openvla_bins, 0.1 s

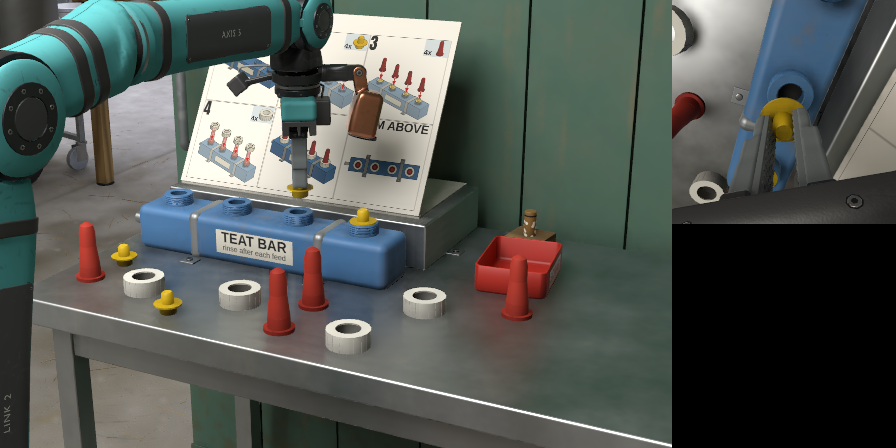R -52 -67 1560, 1 95 32, -6 -32 95, 16. Camera 583, -1 -95 -32

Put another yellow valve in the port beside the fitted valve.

128 128 128 128 128 128 25
